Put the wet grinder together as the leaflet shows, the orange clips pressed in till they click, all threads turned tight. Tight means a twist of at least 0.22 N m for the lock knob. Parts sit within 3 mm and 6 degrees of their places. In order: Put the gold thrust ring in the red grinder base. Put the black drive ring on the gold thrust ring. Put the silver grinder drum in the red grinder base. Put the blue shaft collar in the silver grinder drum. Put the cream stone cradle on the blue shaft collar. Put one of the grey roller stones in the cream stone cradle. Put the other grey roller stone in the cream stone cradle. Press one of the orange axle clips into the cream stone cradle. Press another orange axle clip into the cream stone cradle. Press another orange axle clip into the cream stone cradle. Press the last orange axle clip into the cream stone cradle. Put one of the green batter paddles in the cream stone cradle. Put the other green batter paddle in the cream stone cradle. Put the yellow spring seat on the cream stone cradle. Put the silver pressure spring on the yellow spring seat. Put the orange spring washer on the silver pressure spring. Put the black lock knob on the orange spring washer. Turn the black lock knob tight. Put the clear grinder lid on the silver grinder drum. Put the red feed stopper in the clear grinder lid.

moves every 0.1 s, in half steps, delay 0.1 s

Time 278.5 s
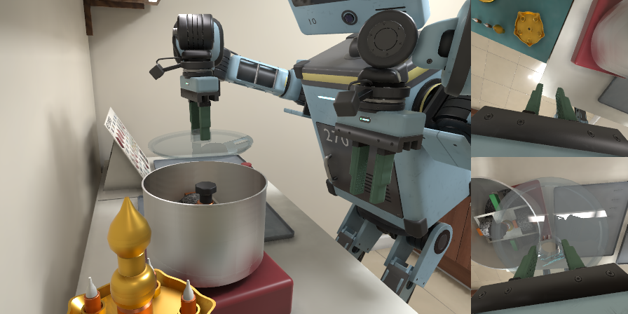C516 R482541430503600502455500589047e484502507 L550547365500600500454500589027e621500336

R521504382498482502500
R516504399500486502500
R513502419500490502500
R507500444498492502500
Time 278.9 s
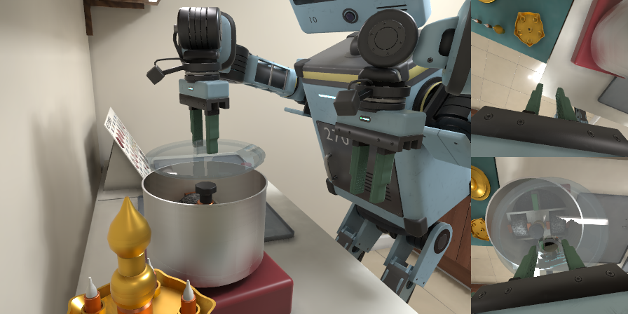C516 R486541406503600503444499583047e496502481 L550547365500600500454500589027e621499336

R501500468
R498500488500498500500
hold
hold
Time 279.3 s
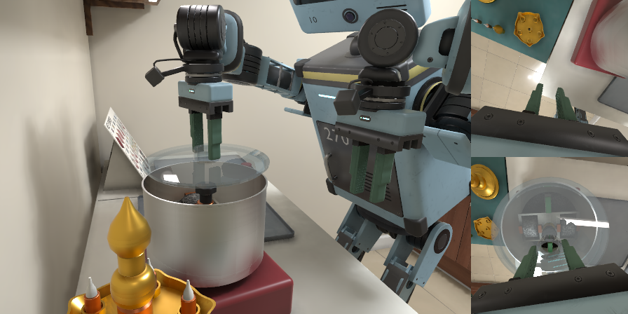C516 R487542400503600502441500581047e505502471 L550547365500600500454500589027e621499336

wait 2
R500506500
R502512500
R502518500
R502520500498500500500
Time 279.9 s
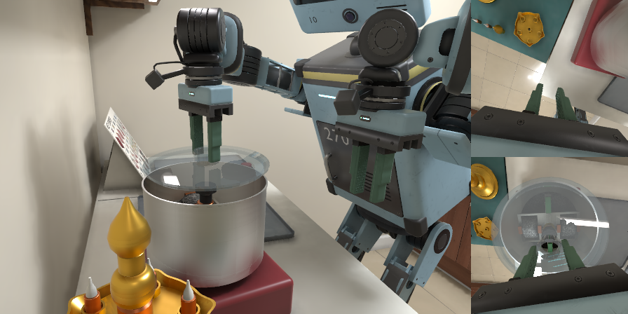C516 R487543400503600502442500581047e504503472 L550547365500600500454500589027e621499336

R500518500
R500512500
R496506497
R493504495
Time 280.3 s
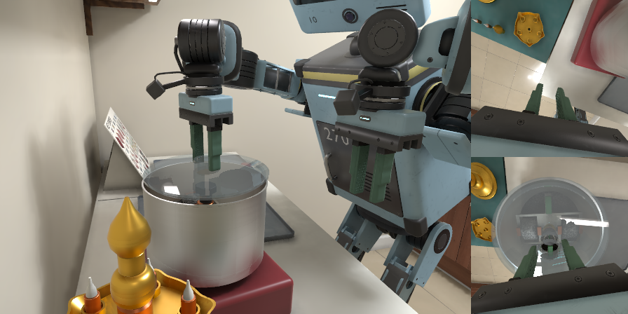C516 R487547400503600502442500581047e502505473 L550547365500600500454500589027e621499336

R494504497500500502500
R500506500497500504500
R504508503497500504500
R503508505497500504500
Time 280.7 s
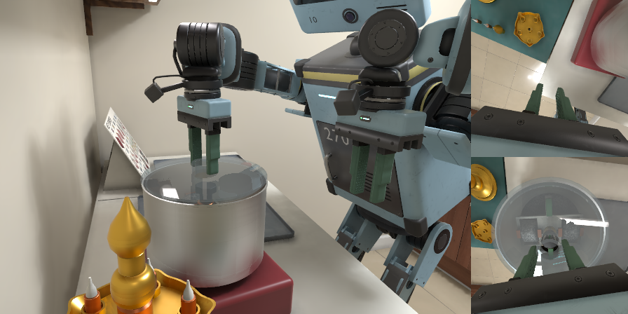C516 R487549399501600501442500581047e501506473 L550547365500600500454500589027e621499336

hold
hold
hold
hold
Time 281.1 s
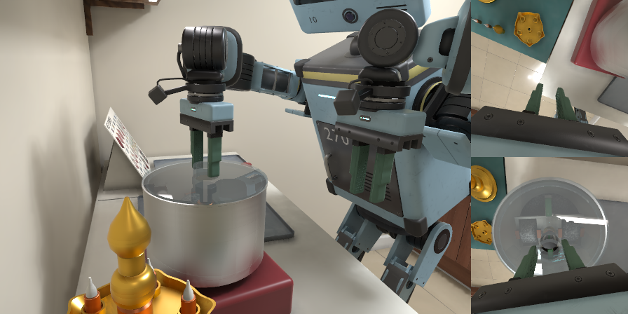C516 R487550399500600500442500581047e500507474 L550547365500600500454500589027e621499336

hold
R500498498
hold
hold
hold
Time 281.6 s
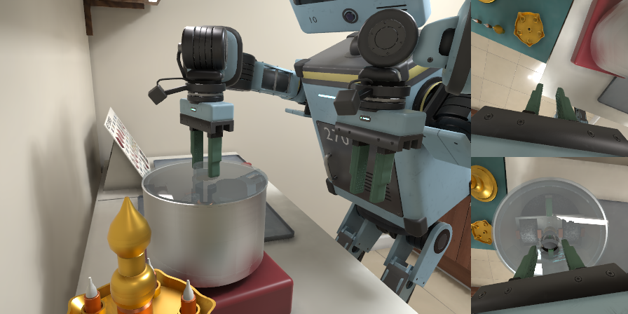C516 R487550399500600500442500581047e501507474 L550547365500600500454500589027e621499336

R500498500500500500510
hold
R502500500
hold
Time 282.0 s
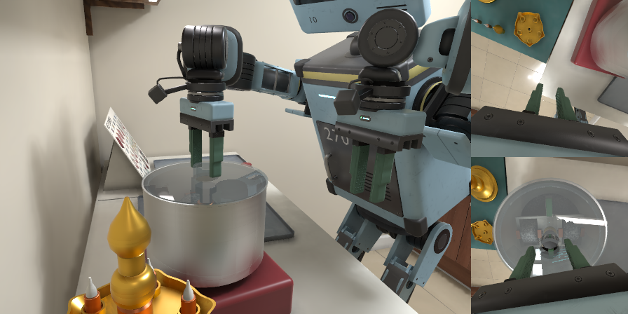C516 R487549399500600500442500581057e501506474 L550547365500600500454500589027e621499336

R500494502e500490502
R500484502
R496470512500502500500
R491454533500506500500
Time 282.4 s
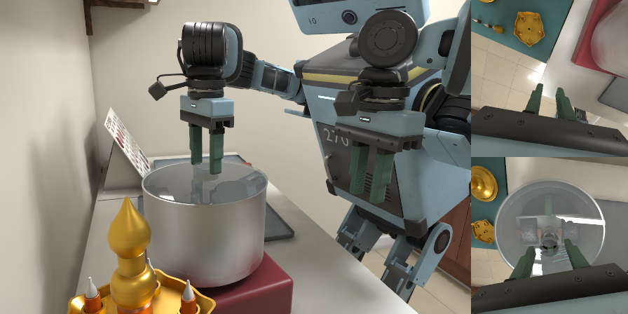C516 R487546400500600500442500581057e500504475 L550547365500600500454500589027e621499336

R484456564500510500500
R475468593500516500500e440482596
R472486615500518498504e436490613
R474502624500520498500e442498622
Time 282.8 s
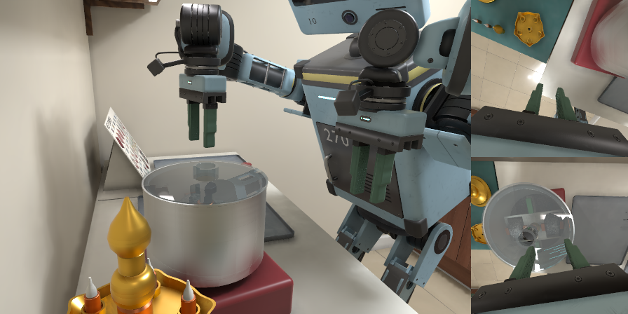C516 R482539419499600499451500587061e489500494 L550547365500600500454500589027e621500336

R480514624500520498500
R483526623502518498500
R485536621502518498500
R489536620500518498500
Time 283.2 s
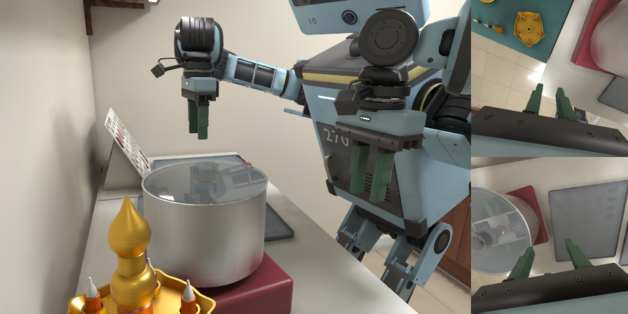C516 R479543443499600499462500593061e482502515 L550547365500600500454500589027e621499336

R493536622500520498500e495524623
R499538623502520498500e507518625
R503538622502518498500
R503536620500518498500
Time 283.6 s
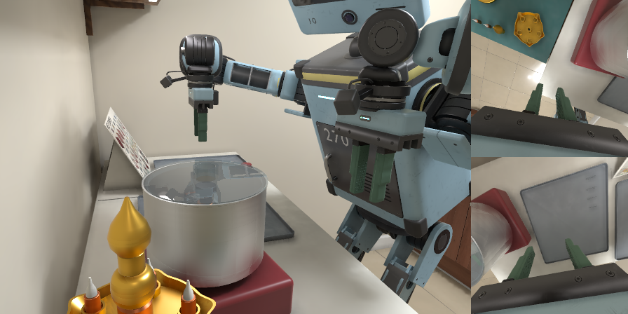C516 R478551473500600499478500598061e482509549 L550547365500600500454500589027e621499336

R503536620500518500500
R505536620502518500500
R508536619502518498500
R512536617500518498500
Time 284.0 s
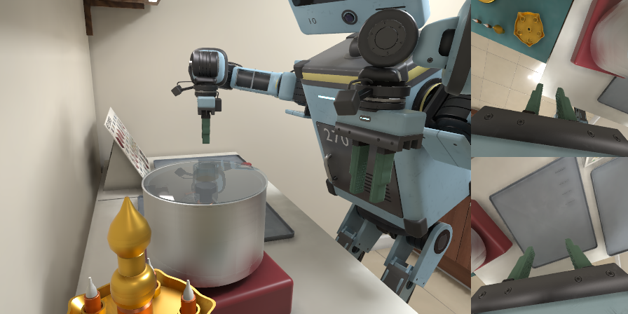C516 R479558496499600500490500600061e489514569 L550547365500600500454500589027e621499336

R516536618500518500500
R520536619500518500500
R522536617500520500500
R524538617502520500500
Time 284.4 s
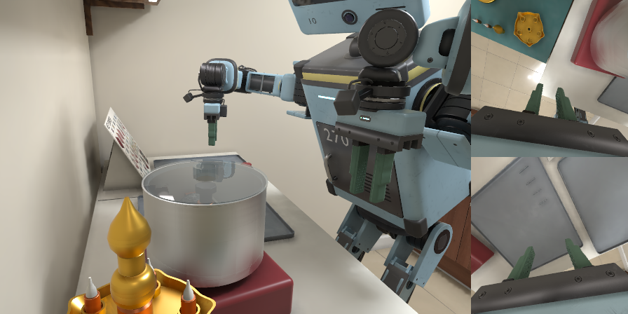C516 R484568526499600499506501600061e513520597 L550547365500600500454500589027e621499336

R526538616502518498500
R529538614500518498500e624516558
R533538614500520500500e632516547
R537538613500520500500e630508533
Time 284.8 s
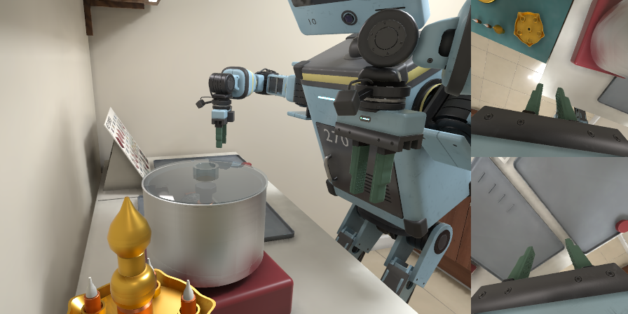C516 R490575548500600500519500598061e534522608 L550547365500600500454500589027e621500336

R539540611500520500500e628502520
R541542612502522500500e624504509
R541540610502522500500e611504499
R544542608500520500500e601500492
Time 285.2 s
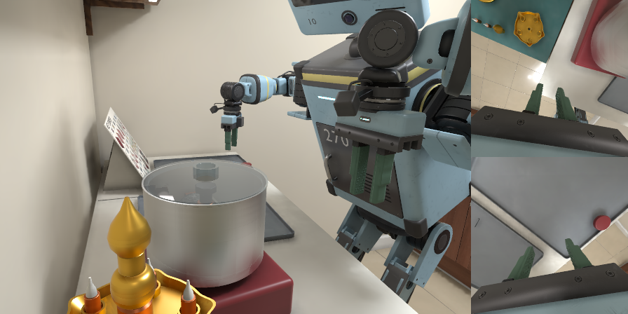C516 R501585576500600500536500593061e569524612 L550547365500600500454500589027e621499336

R546546606500520500500e589502486
R547548603502522500500e579504484
R544544592502520500500
R536538577502516500500
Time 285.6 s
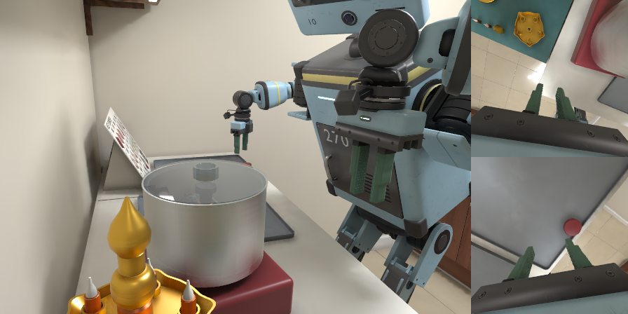C516 R510594596500600500549500587061e583525609 L550547365500600500454500589027e621500336

R527528559500512500500
R518516537500508500500
R509508520e513510496
R503504507e504508499
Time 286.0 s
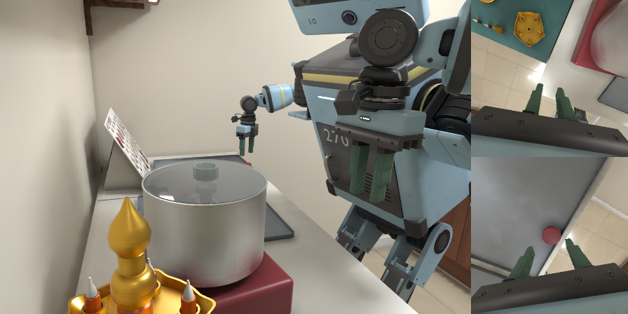C516 R516599607500600499555501583061e591525607 L550547365500600500454500589027e621499336

hold
hold
hold
hold
R500508500e496494501
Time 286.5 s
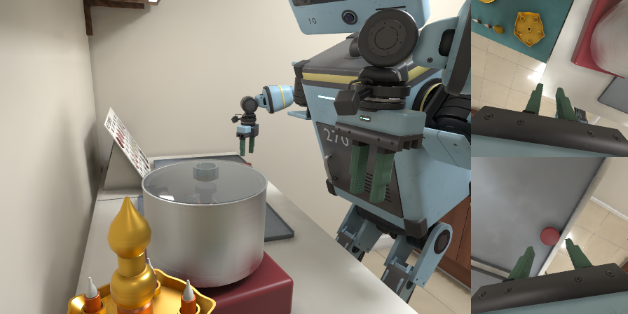C516 R516600607500600500555500583061e591525607 L550547365500600500454500589027e621499336

R500518502500502500500e493488503
R500532502e485484506
R500544502e476480508
R500546502e474484508
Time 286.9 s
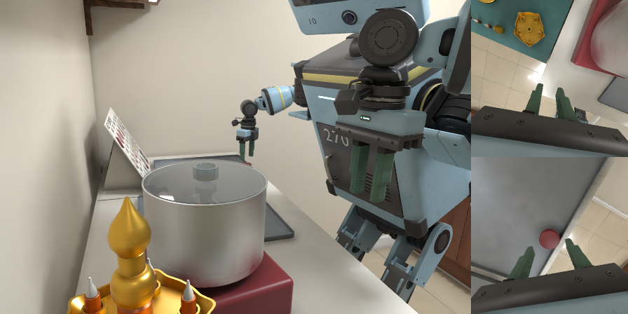C516 R516605607500600500556500583061e589523608 L550547365500600500454500589027e621499336

R500538502e477492506
R500526500e485500504
R500518500e496506501
R500510500
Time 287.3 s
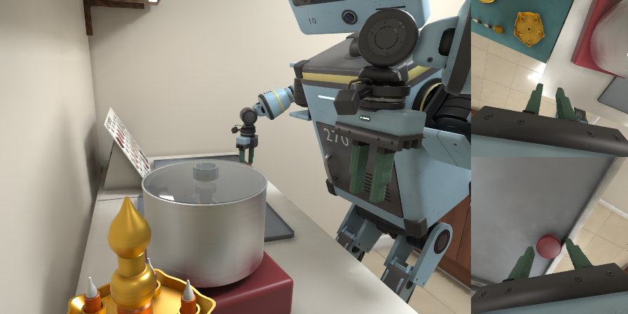C516 R516612608500600500556500583061e584521609 L550547365500600500454500589027e621499336

R500504500
hold
R500500500500500500460
R500500500500500500460
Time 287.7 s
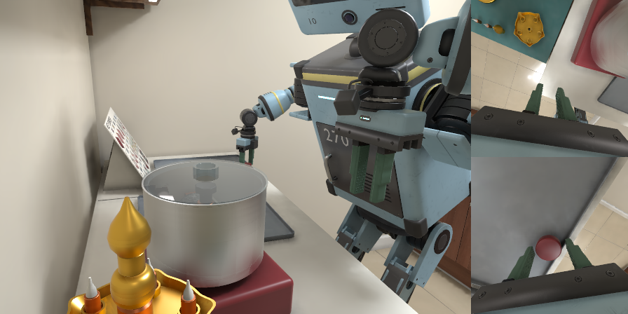C516 R516613608500600500556500583061e584522609 L550547365500600500454500589027e621499336

R500500500500500500460
R500500500500500500460
R500500500500500500490
R500500500500500500490
R500500500500500500490
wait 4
R500488500
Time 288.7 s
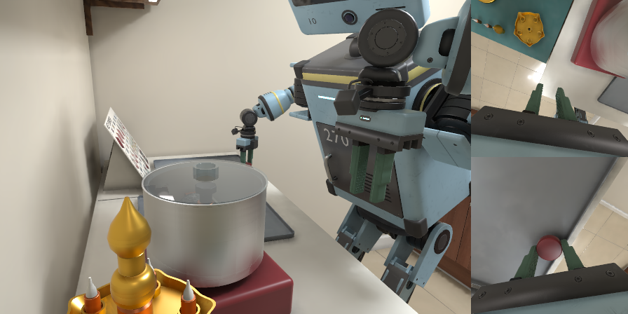C516 R516613608500600500556500583045e584522609 L550547365500600500454500589027e621499336

R498474498
R496454489
R489438478e507482497
R474436447498502498500e491490503
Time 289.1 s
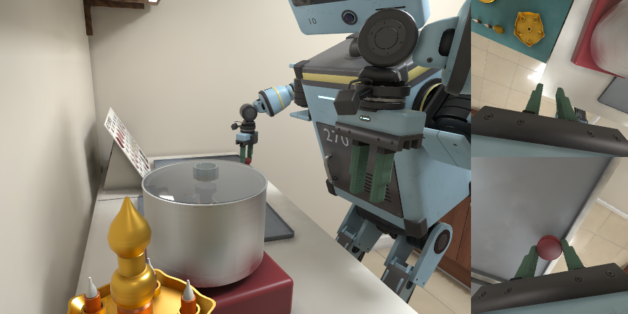C516 R515606606500600500556500583045e585519609 L550547365500600500454500589027e621499336

R460442417498506498500e464494509
R451446399498506498500e443496513
R452448395498504498500e429502513
R454450396496504497500e418506509
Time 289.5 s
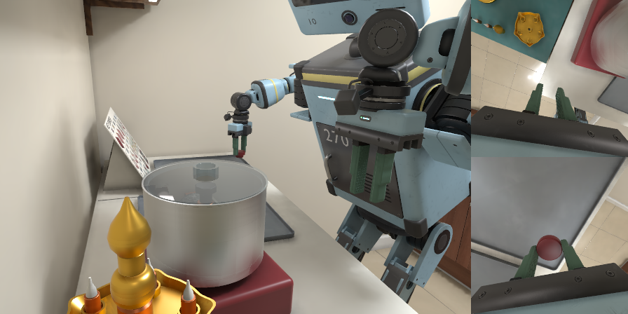C516 R505591585501600499559500581045e574518611 L550547365500600500454500589027e621499336

R454454394496506497500e412508508
R456456392498506498500e400510502
R459456390498506498500e388510492
R461456389e383510484
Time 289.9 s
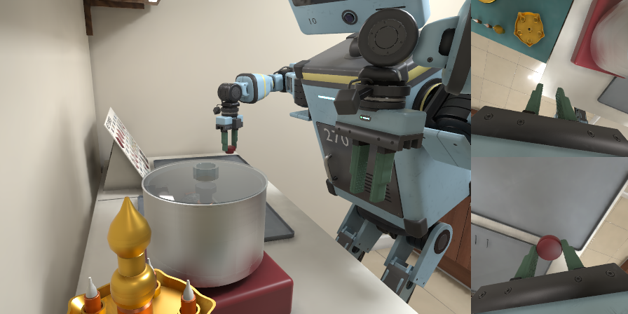C516 R496583564502600498562500578045e558519612 L550547365500600500454500589027e621499336

R463456387498504498500e380506475
R467458387498506498500e376508462
R469460386498506498500
R471458386498506500500
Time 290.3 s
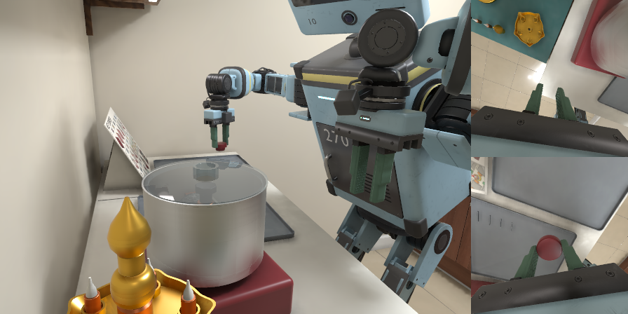C516 R487572536503600497566500576045e524521604 L550547365500600499454500589027e621499336

R474460384498506498500
R476460385496504497500
R478460383496504499500
R482460382498504500500e412482401
